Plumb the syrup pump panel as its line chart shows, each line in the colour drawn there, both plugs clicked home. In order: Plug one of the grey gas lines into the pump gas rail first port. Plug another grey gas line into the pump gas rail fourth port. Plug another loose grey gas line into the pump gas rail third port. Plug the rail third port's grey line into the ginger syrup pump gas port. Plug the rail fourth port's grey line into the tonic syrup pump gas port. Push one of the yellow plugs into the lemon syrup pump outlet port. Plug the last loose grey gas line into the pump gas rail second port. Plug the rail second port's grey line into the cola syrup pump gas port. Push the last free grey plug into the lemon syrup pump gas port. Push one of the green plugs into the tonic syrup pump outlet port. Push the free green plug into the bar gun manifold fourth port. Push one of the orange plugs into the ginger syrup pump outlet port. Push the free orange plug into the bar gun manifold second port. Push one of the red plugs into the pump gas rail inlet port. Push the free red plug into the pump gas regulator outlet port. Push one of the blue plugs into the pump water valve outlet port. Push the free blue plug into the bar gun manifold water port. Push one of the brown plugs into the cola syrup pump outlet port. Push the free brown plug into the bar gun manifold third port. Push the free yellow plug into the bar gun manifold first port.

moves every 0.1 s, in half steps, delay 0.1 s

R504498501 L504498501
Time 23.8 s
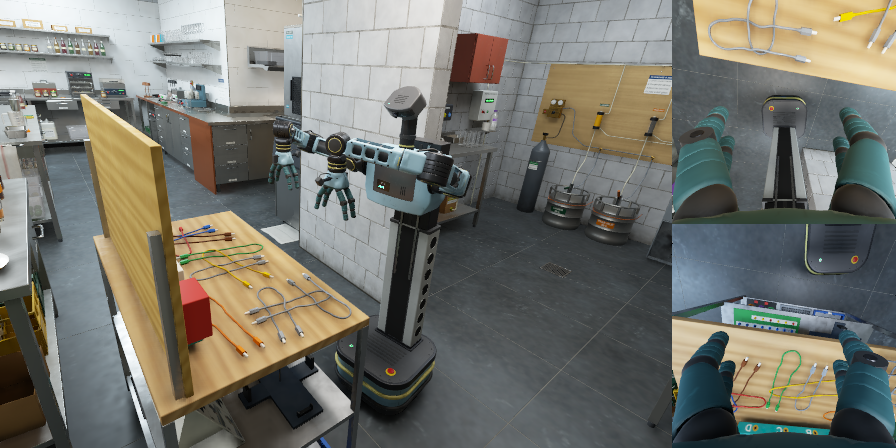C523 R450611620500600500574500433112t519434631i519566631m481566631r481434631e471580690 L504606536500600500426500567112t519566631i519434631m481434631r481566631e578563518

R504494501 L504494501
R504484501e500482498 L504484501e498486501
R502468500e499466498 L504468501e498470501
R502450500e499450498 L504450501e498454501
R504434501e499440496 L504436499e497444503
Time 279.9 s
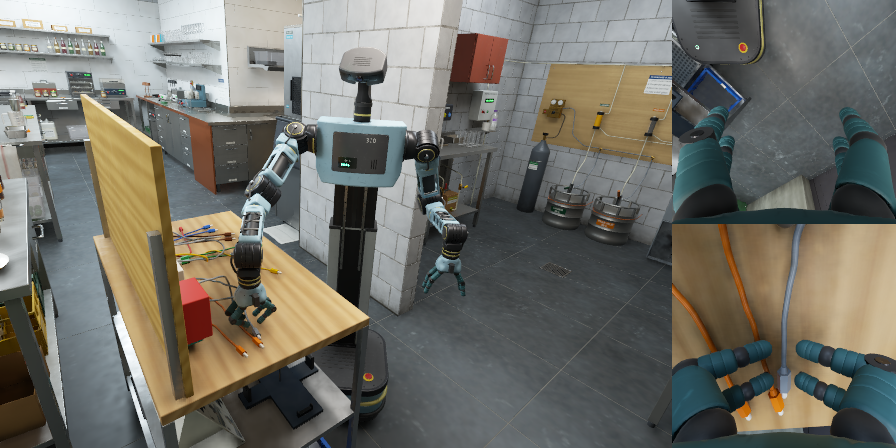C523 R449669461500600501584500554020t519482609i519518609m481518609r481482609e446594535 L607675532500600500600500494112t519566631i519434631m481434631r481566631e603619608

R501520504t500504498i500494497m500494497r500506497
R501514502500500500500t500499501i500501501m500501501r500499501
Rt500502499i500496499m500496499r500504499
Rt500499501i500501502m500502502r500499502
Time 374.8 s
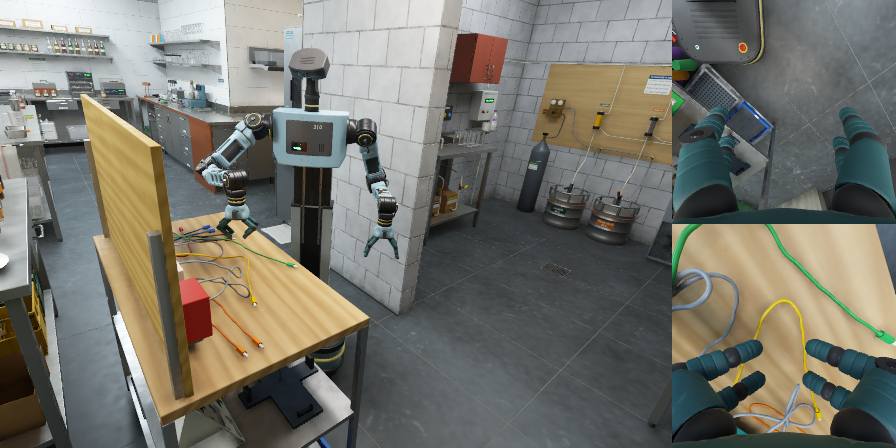C523 R418645552499600500600501506037t519474611i519527611m481526610r481473611e376600615 L557675595500600500600500495112t519566631i519434631m481434631r481566631e553619672

R635526502499410498500
R635526502499410498500
R631526503500412500500
R617522501498422500500
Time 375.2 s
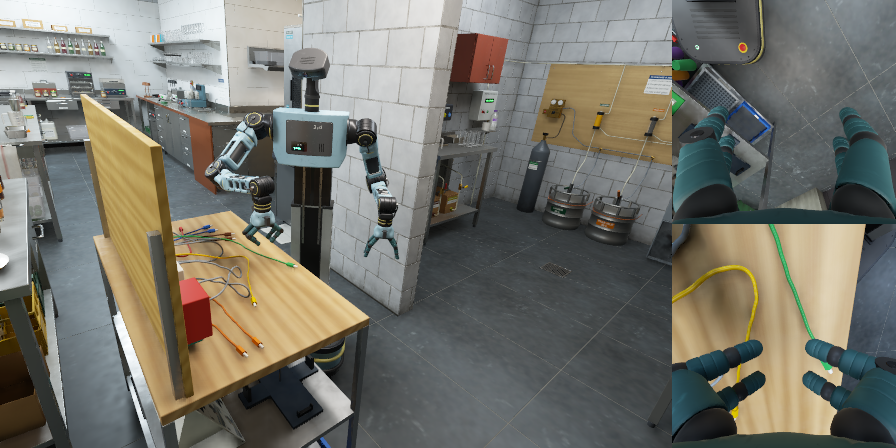C523 R441650553500600500583500555037t519474611i519527611m481526610r481473611e388602607 L557675595500600500600500495112t519566631i519434631m481434631r481566631e553619672

R598518503498436500500
R574514501499452498500
R553510502499464498500
R530506503
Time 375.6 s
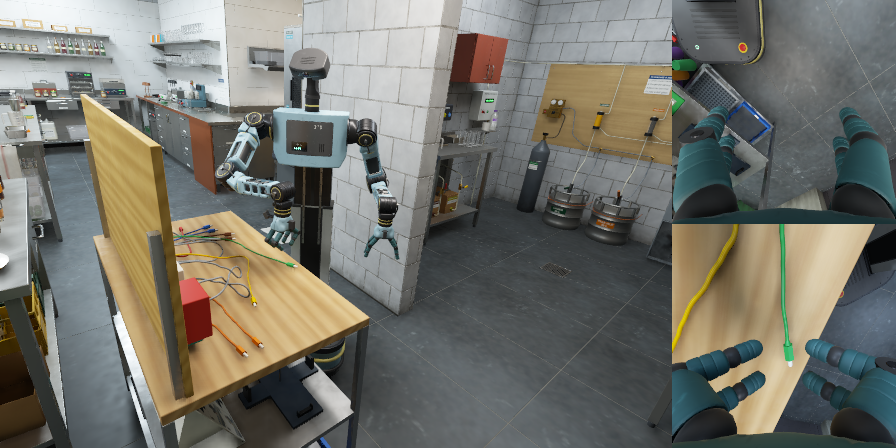C523 R458653553499600500555500584037t519474611i519527611m481526610r481473611e400601601 L557675595500600500600500495112t519566631i519434631m481434631r481566631e553619672

hold
hold
R500498502500500500500
hold
hold
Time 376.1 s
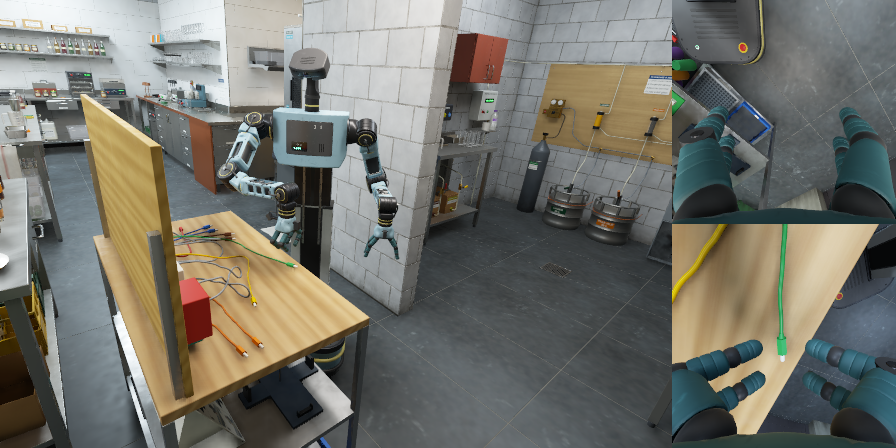C523 R462654553500600500547500588037t519474611i519527611m481526610r481473611e402601600 L557675595500600500600500495112t519566631i519434631m481434631r481566631e553619672

R493516502500498500500t500504499i500497498m500496499r500508498
R486534505
R478556507501496502500r500502499
R474566506t500505499i500496499m500495499r500503499
